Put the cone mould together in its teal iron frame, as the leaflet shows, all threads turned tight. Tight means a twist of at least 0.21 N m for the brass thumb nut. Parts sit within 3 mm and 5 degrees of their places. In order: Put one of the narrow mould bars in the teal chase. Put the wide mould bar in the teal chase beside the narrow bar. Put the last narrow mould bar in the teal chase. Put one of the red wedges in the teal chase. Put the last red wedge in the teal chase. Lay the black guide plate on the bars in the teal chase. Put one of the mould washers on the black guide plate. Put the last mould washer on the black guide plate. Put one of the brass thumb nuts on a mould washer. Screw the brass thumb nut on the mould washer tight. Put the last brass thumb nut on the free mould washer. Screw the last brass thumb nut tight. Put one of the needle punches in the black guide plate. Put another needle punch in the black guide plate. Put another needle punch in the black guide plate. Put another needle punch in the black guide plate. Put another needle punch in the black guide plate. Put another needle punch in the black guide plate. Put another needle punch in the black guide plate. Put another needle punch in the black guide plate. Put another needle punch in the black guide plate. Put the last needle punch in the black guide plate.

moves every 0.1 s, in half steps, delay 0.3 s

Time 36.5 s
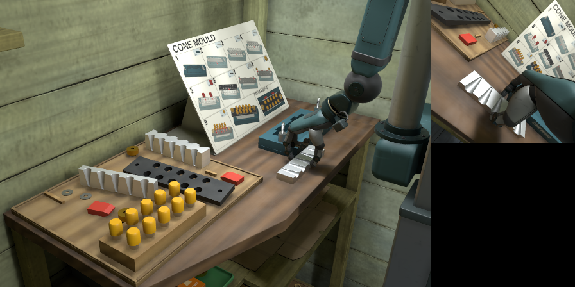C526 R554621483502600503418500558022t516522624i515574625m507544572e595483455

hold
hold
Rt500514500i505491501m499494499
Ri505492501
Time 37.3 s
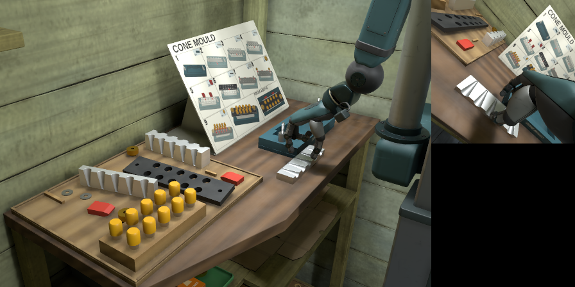C526 R554617483502600503418500558019t515523625i519574626m506539574e598480452

Ri500488495
Ri499488495
Ri499489494
Ri498489493
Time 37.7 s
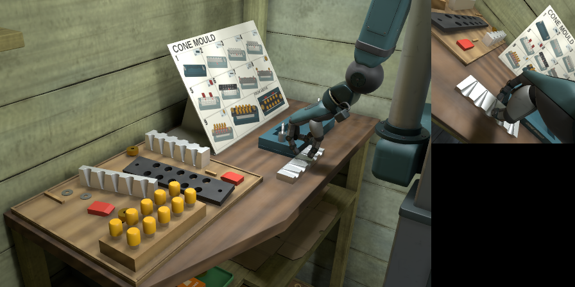C526 R554617483502600503418500558004t515527624i522558622m506535575e598480452

Ri498489493
Ri499491493
R503500503500502500500i499494494
R516502512500508502500i500496495
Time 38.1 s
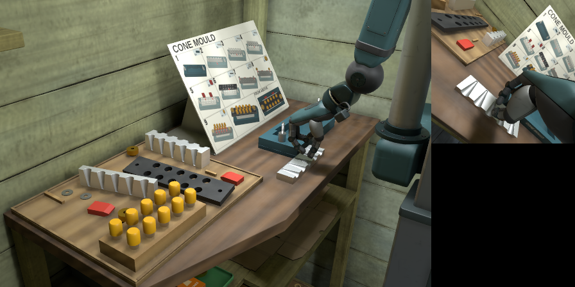C526 R554617483502600503418500558000t515528624i521543615m506534576e598480452

R531502524499514504500i500497496
R540502530499520504500i500497496
R542504533497520503500i500498496
R534510529499518504500i500498496
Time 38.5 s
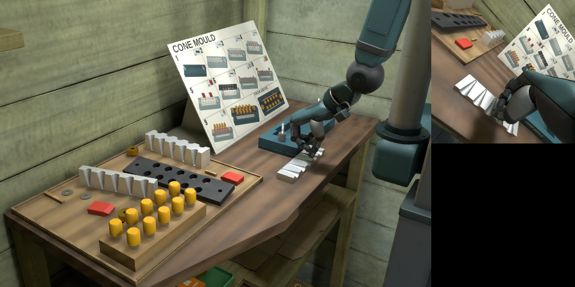C526 R555617484502600503420500560000t515527624i519535608m506534576e599480453

R527518523500514502500i500498496
R516524512i500498496
R505526505i500499496
R497518505i500499496
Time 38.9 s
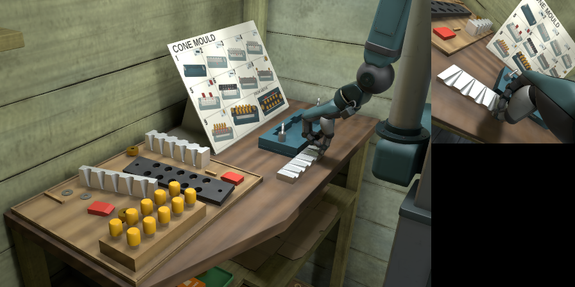C526 R562618490499600501429498570000t515527624i520533603m506534576e601480457

R492508508i500499496
R492502508i499499496
R492500506i499499496
R493500504t502502499i499499495
